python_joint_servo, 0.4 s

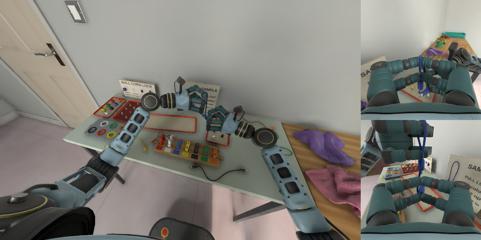R joints 21 25 -24 107 92 -43 39, 525 -3 165, 40 92 -3, 92 -40 0, 0, tips 19 -5 108, 19 6 109, -19 6 109, -19 -6 109. L joints 30 21 -21 107 85 -50 51, 542 0 237, 39 -92 -3, -92 -39 -1, 0, tips 19 4 107, 19 -5 108, -19 -7 110, -19 7 110. Torso joints 590. Base. Camera 131 18 513, 69 16 -71, 22 -97 0
right.servo_j([0.359, 0.436, -0.416, 1.871, 1.598, -0.750, 0.684])
right.gripper.move(0.000)
right.move_thumb(0.019, -0.005, 0.108)
right.move_index(0.019, 0.006, 0.109)
right.move_middle(-0.019, 0.006, 0.109)
right.move_ring(-0.019, -0.006, 0.109)
left.servo_j([0.526, 0.363, -0.363, 1.864, 1.479, -0.878, 0.890])
left.gripper.move(0.000)
left.move_thumb(0.019, 0.004, 0.107)
left.move_index(0.019, -0.005, 0.108)
left.move_middle(-0.019, -0.007, 0.110)
left.move_ring(-0.019, 0.007, 0.110)
torso.move(0.590)
base.move(0.000, 0.000, 0.000)

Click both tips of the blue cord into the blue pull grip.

right.gripper.move(0.021)
right.move_thumb(0.019, -0.019, 0.109)
right.move_index(0.019, 0.019, 0.109)
right.move_middle(-0.019, 0.020, 0.109)
right.move_ring(-0.019, -0.020, 0.109)
left.move_thumb(0.019, -0.007, 0.098)
left.move_index(0.019, 0.012, 0.091)
left.move_middle(-0.019, 0.013, 0.089)
left.move_ring(-0.019, -0.013, 0.089)
